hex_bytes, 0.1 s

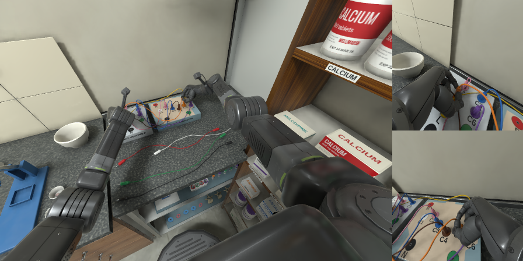R -75 499 672, -64 73 -24, -36 -1 93, 0, tips 19 40 105, 20 50 106, 7 45 63, -10 43 56, -22 42 51. L -354 499 570, 9 71 69, 98 6 -19, 3, tips 17 -33 107, 18 -57 109, 6 -45 63, -10 -43 56, -22 -41 51. Base. Camera 573, 0 74 67, 100 0 0

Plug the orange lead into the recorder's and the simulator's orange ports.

81180A7E3800800800FF1800800800800800800800800800800800800800800800800800800800800800FFD800800800800800800800800800800800800800800800800800800
